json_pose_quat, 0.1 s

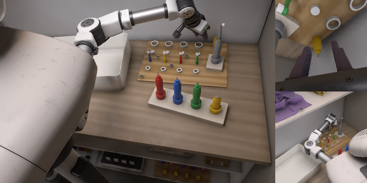R 876 -223 117, 41 -22 -88, 45 89 -1, 39. Base. Camera 52 -391 800, 51 36 -78, 40 -90 -16
{"arm": {"position": [0.876, -0.223, 0.117], "rotation": [0.233, 0.223, 0.945, -0.059], "gripper": 0.039}, "base": [0.000, 0.000, 0.000]}

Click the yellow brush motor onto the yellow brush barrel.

{"arm": {"position": [0.907, -0.254, 0.113], "rotation": [0.241, 0.227, 0.942, -0.062]}}
